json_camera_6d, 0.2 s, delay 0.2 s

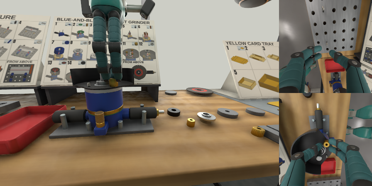R -55 -42 208, 1 98 22, 11 21 -97, 16, tips 0 -17 145, 12 16 147, -12 16 146. L -479 -82 114, 0 96 28, 7 -28 96, 19, tips 0 19 145, 12 -18 146, -12 -18 147. Base. Head -6 16. Camera 147, 0 -96 -27
{"right": {"position": [-0.055, -0.042, 0.208], "rotation": [0.994, -0.033, 0.106, 0.111, 0.214, -0.971], "gripper": 0.016, "thumb": [0.000, -0.017, 0.145], "index": [0.012, 0.016, 0.147], "middle": [-0.012, 0.016, 0.146]}, "left": {"position": [-0.479, -0.082, 0.114], "rotation": [-0.998, -0.019, 0.063, 0.066, -0.275, 0.959], "gripper": 0.019, "thumb": [0.000, 0.019, 0.145], "index": [0.012, -0.018, 0.146], "middle": [-0.012, -0.018, 0.147]}, "base": [0.000, 0.000, 0.000], "head": [-0.107, 0.276]}

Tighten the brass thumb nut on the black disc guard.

{"right": {"position": [-0.055, -0.031, 0.210], "rotation": [0.994, -0.033, 0.106, 0.110, 0.213, -0.971], "gripper": 0.016, "thumb": [0.000, -0.016, 0.145], "index": [0.012, 0.015, 0.147], "middle": [-0.012, 0.016, 0.147]}, "left": {"position": [-0.479, -0.082, 0.114], "rotation": [-0.998, -0.019, 0.064, 0.066, -0.275, 0.959], "gripper": 0.019, "thumb": [0.000, 0.020, 0.145], "index": [0.012, -0.019, 0.146], "middle": [-0.012, -0.018, 0.147]}, "base": [0.000, 0.000, 0.000], "head": [-0.108, 0.276]}
